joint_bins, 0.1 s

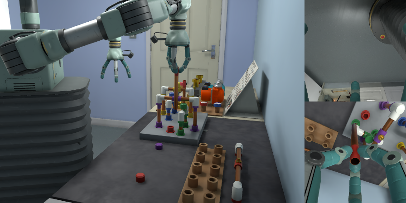R joints 108 16 -91 70 -118 124 133, 563 -74 301, 0 0 -100, 50 87 0, 9, tips 0 -14 146, 11 6 146, -10 6 146. L joints 113 68 -98 135 -113 114 -61, 334 303 216, 0 0 -100, 0 -100 0, 142, tips 0 82 147, 71 -41 147, -71 -41 147. Torso joints 327. Base. Camera 317 -1084 441, 14 96 -25, 99 -15 0

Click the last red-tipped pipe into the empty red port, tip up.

120 128 132 133 122 126 134 0 128 128 128 128 128 128 128 128 128 128 128 128 128 128 128 128 255 128 128 128 128 128 128 128 128 128 128 128 128 128
